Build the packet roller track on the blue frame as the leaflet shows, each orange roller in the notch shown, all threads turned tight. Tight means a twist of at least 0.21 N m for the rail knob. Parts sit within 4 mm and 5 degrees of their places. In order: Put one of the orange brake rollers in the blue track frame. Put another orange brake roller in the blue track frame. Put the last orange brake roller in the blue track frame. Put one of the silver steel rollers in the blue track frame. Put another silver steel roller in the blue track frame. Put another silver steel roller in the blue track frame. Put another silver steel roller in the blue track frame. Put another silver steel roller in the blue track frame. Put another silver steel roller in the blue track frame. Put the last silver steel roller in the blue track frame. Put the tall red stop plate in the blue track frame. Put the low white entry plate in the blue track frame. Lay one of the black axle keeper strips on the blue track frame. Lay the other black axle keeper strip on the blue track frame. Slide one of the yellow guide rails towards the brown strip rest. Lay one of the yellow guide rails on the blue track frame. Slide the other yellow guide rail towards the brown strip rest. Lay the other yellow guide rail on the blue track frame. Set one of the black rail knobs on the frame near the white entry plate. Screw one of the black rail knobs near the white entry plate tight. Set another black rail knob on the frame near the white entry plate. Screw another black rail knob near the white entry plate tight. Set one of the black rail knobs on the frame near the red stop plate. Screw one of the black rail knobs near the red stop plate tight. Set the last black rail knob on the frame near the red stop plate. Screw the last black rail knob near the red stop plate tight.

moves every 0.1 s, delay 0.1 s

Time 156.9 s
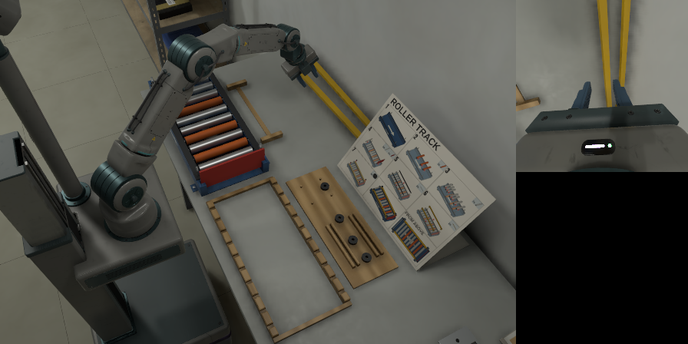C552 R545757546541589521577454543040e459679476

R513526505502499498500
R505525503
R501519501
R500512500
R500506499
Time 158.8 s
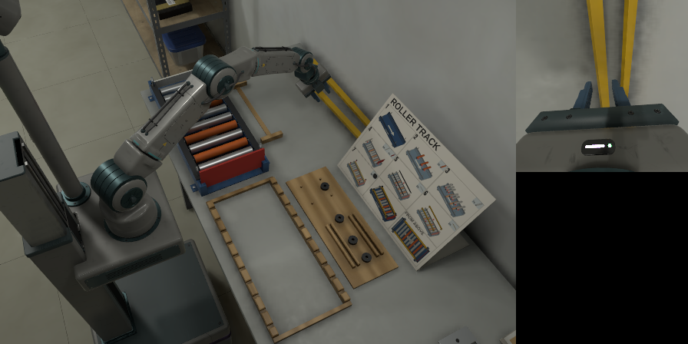C552 R559783552544587523576451542036e471703484

R508517505
R505510503
hold
hold
R500499500500500500474
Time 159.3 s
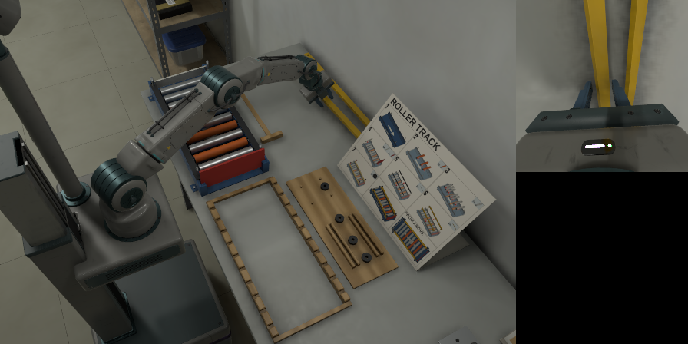C552 R562789553544587523576450542036e473709485

hold
hold
hold
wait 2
R493499496
R485498492
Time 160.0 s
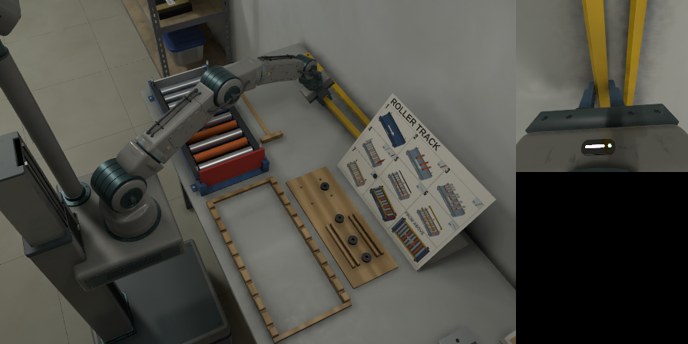C552 R561788553544587523576450542023e473707484

R476498487e483468499
R472498484
R470499482
R469499482
R469500483
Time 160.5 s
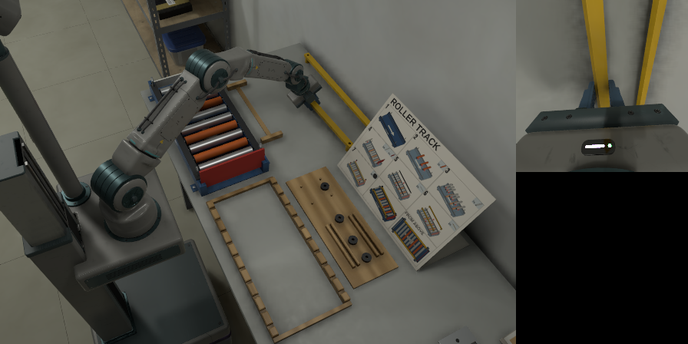C552 R549788546544587524576450542023e465694483

R469500484
R474500485
R480501489
R489501493
hold
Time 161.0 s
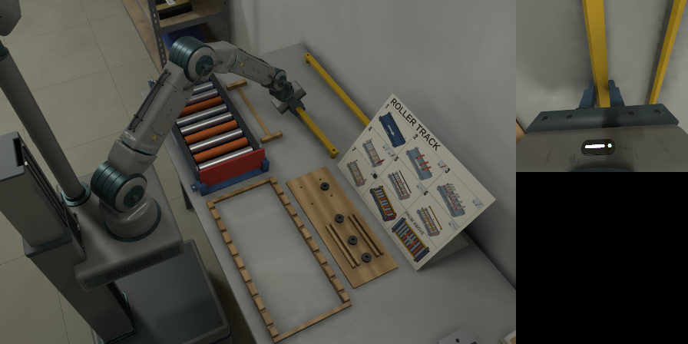C552 R536788539544587524576450542023e457683482

hold
hold
R500501500500500500517
hold
hold
hold
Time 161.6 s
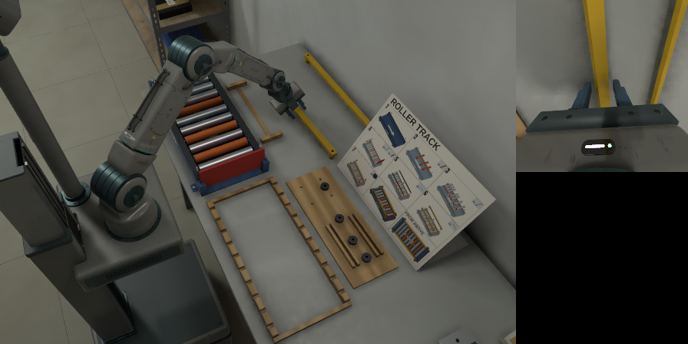C552 R535788539544587524576450542040e456682481

R500496500
R500488500
R501475500
R501462500
R501453499
R501451496499500501500
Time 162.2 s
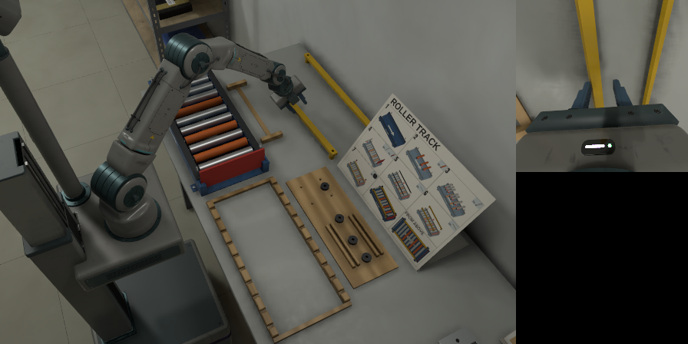C552 R536779539544587524576450542040e454678478

R505457490498500504500
R511468481496500507500
R516482470494500511497e517499483
R520493461492500514500
R523499455491500516500
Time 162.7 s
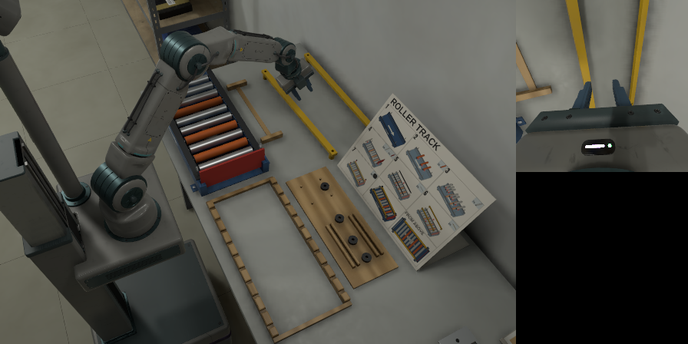C552 R539761531536591519580459544037e456671469

R525502452491500517500
R524502453491500517500
R522502457491500516500
R517504466493500513500
R511508478496500508500
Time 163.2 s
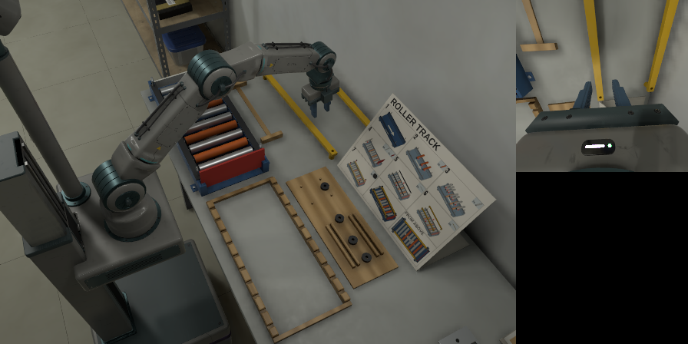C552 R551761509508600504587491548037e472681462

R505508489498500504500
R502505495
R501503498499500501500
hold
R500500500
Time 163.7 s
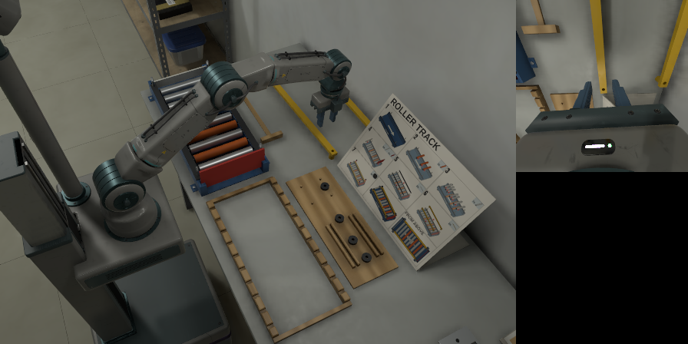C552 R554764502500600499587501549037e478688461

hold
hold
hold
R496501507
R491503515
R485507526
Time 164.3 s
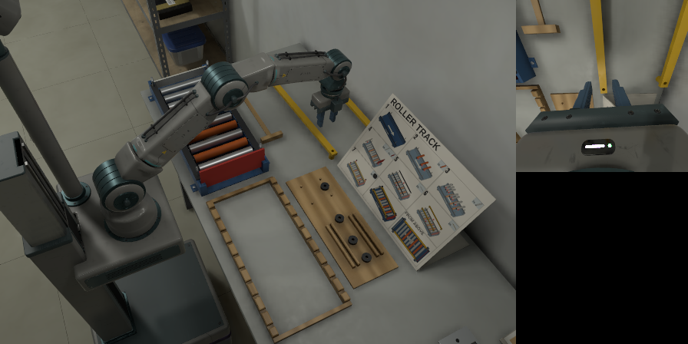C552 R553764504500600499587501549037e477688462

R480510535
R476512543
R473512547
R473514548
R474516546
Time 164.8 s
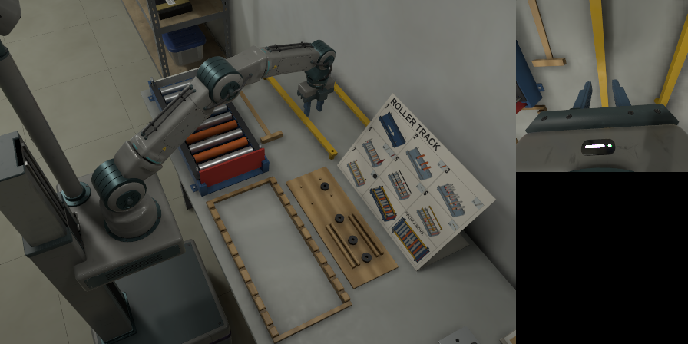C552 R543769521500600499587501549037e474690471

R478522539
R483527530
R489529518
R495528509
R498524503
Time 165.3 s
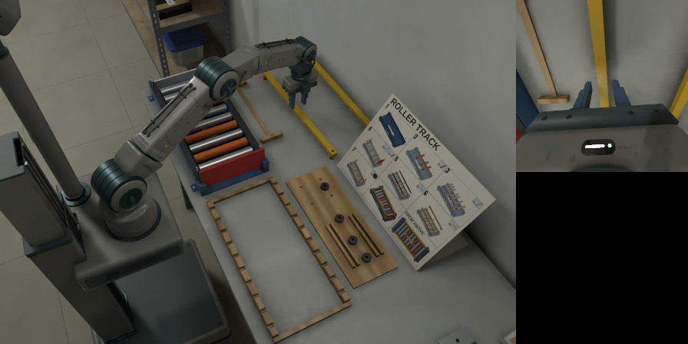C552 R533780539500600499587501549037e471699481

R499521501
R500512500
hold
hold
R500499500500500499472
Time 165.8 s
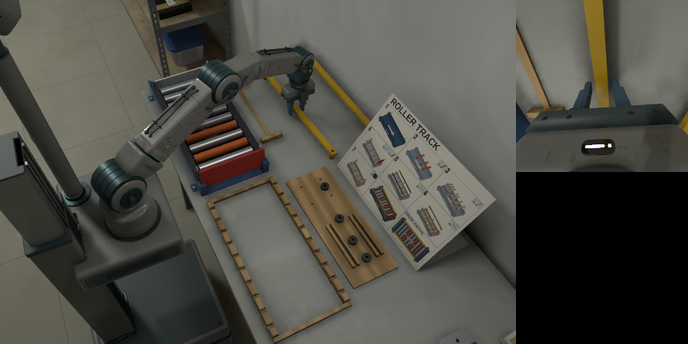C552 R533789540500600499587501549037e472703482

R500500500
R499500500500500500500
hold
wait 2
R500491500
R500481500
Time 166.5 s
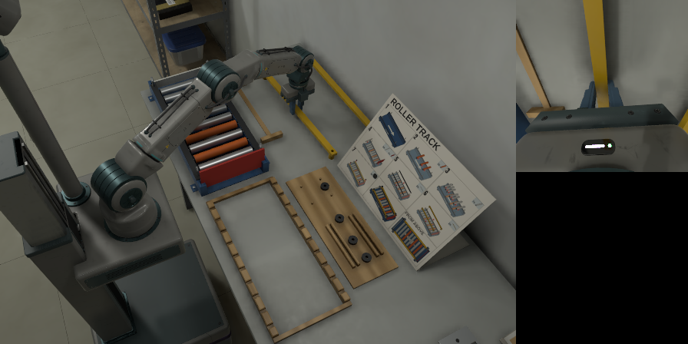C552 R533789540500600499587500549021e472702482

R501465500
R500454499
R496446499
R490447499e486475496
R478456498500501500500e479468495
